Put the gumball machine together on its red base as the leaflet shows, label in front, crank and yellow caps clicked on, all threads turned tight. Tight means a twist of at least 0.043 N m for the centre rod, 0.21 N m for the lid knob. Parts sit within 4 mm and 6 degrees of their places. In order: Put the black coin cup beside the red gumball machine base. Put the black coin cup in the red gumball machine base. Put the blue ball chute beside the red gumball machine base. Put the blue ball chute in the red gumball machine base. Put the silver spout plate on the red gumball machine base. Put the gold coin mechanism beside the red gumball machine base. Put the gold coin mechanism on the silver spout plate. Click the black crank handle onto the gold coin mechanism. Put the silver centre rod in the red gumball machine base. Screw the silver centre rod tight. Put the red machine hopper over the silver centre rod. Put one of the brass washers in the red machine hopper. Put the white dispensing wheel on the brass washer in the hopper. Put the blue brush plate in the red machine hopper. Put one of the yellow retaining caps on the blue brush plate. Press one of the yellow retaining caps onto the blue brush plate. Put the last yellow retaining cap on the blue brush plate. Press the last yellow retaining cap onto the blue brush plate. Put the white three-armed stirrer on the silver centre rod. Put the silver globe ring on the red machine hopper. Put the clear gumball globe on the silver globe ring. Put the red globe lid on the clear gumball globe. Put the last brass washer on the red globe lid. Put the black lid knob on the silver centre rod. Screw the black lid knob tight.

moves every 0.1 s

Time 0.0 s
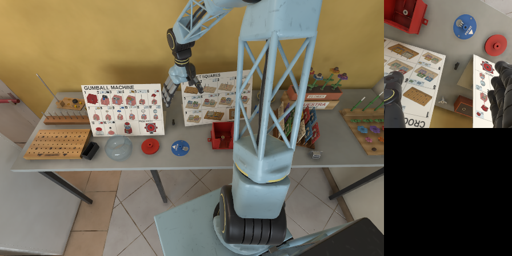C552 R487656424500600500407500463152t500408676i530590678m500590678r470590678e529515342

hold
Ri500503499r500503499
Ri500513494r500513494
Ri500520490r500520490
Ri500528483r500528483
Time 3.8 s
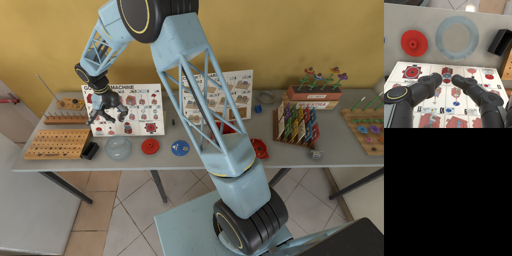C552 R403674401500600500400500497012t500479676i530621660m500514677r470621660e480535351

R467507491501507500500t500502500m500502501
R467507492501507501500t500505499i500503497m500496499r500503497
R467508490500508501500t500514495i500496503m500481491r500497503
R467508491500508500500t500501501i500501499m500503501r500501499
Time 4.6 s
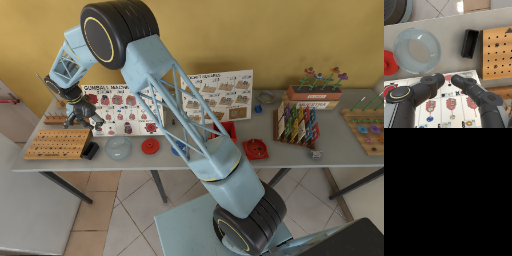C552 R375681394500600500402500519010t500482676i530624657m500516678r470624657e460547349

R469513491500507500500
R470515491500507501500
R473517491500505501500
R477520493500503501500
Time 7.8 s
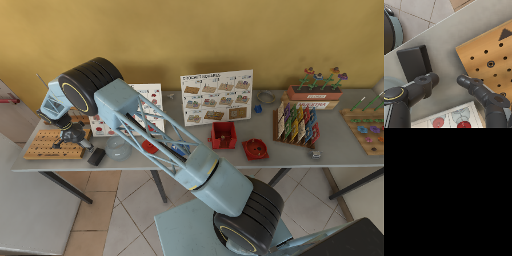C552 R356715386507600498416507553034t500470676i530624657m500528678r470625657e435578346

R504496497500520494500t500488500m500512500
R504496496500520494500t500488500m500512500
R504496496501521494500t500487500m500512500
R504497496501521493500t500487500m500512500
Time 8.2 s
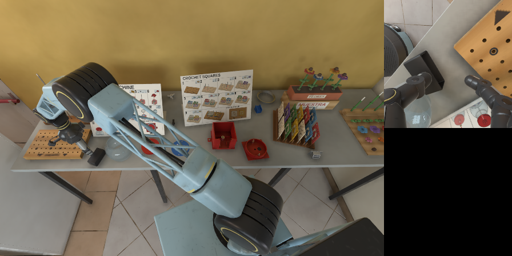C552 R357713384514599496436512576063t500457676i530624657m500542678r470625657e432579342

R504496496502521493500t500487500m500512500
R504496496502521493500t500488500m500511500
R504496496503521493500t500488500m500511500
R504496497503520493500t500489500m500510500
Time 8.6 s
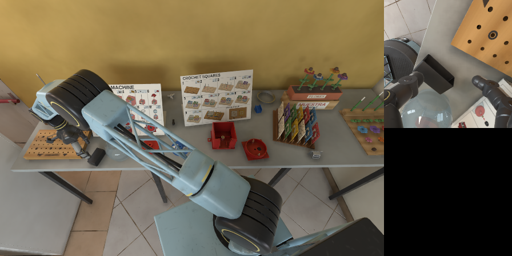C552 R359711383522597493463515592090t500443676i530624657m500556679r470625657e429582338

R504496496503520493500
R504496496504520492500
R504497496504520492500
R503497496504519493500
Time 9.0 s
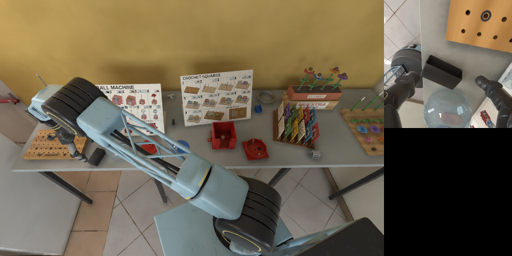C552 R361710381530595491493512599100t500437676i530624657m500561679r470625657e426585335

R504496497504518493500
R504496498505517493500
R503497497504515494500
R502498497504513494500
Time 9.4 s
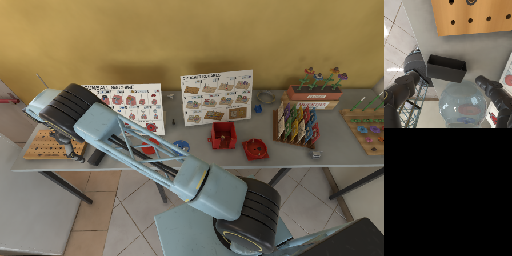C552 R362708380535593489518505598100t500437676i530624657m500561679r470625657e424588333

R503497498504512495500
R503498498503510496500
R502498499502506497500
hold
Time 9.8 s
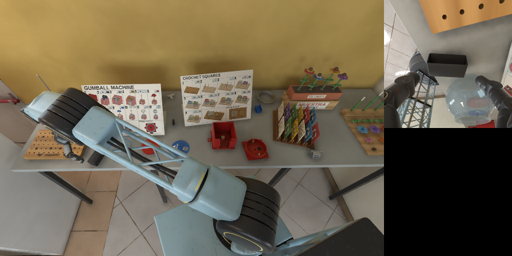C552 R363707379539591488530500596100t500437676i530624657m500561679r470625657e422591331

hold
hold
R503510497
R505521495500499500500
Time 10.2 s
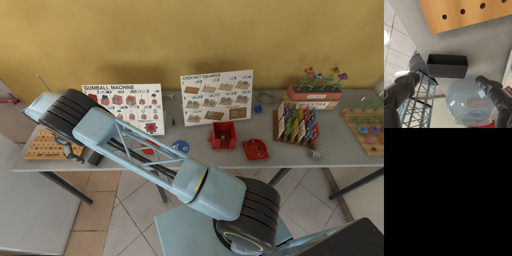C552 R363710378539591488529500596100t500437676i530624657m500561679r470625657e422591331

R506526495
R505522498
R504517499
R503513499
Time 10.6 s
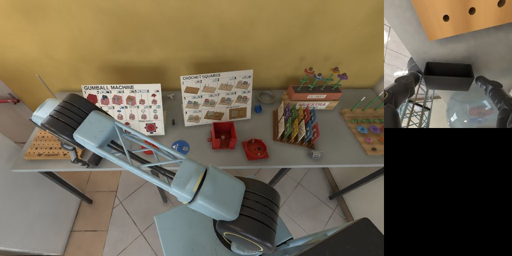C552 R365719377539591489528500596101t500437676i530624657m500561679r470625657e421595331

R502507499
R501502500
hold
hold
R500499500t500504500m500499500
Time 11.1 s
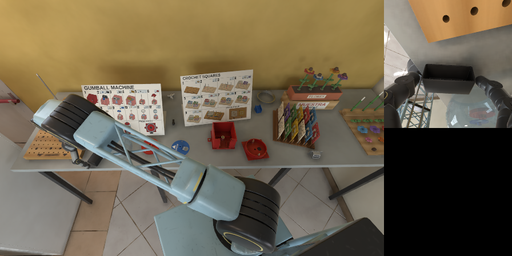C552 R366720377539591489529500596101t500437676i530624657m500561679r470625657e421596331

R500498500t500507500m500496500
hold
Rt500503500m500496500
Rm500496500
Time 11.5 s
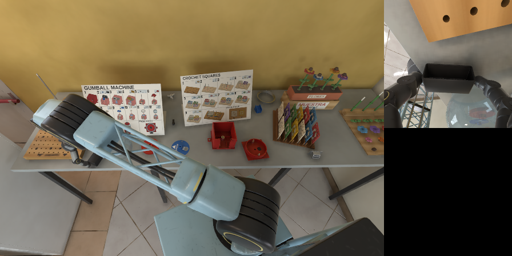C552 R365720377539591489529500596090t500443676i530624657m500556678r470625657e421595331

Rm500496500
Rt500501500m500496500
Rt500503500m500496500
Rt500498500m500501500
Rt500501500i500499501m500496500r500499501
Rt500504499i500494505m500491499r500494505
Rt500508500i500493506m500487499r500493506
Ri500492506m500489499r500492506
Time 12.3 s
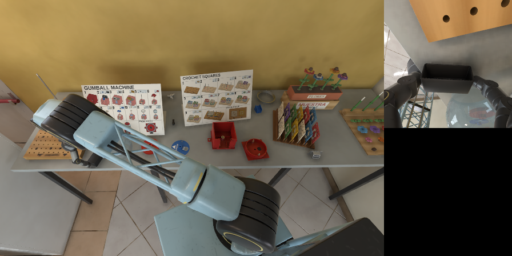C552 R365720377539591489529500596086t500443676i530620661m500552678r470620661e421595331

Rt500510500i500492506m500487499r500492506
R500498501i500492506r500492506
R499491501i500492505r500492505
R498481501499499500500i500492505r500492505
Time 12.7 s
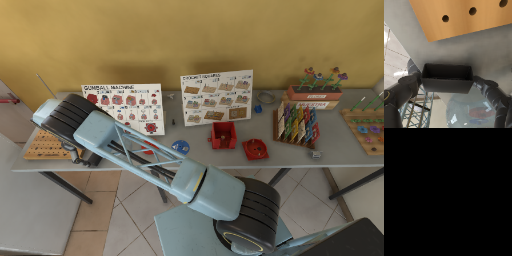C552 R365719378539591489529500596085t500444676i530611668m500552678r470611668e421595331

R498467502496492499500i500492505r500492505
R499456504492485498500i500492505r500492505
R506447508487478498500i500492505r500492505
R517444510484473497500i500493503r500493504
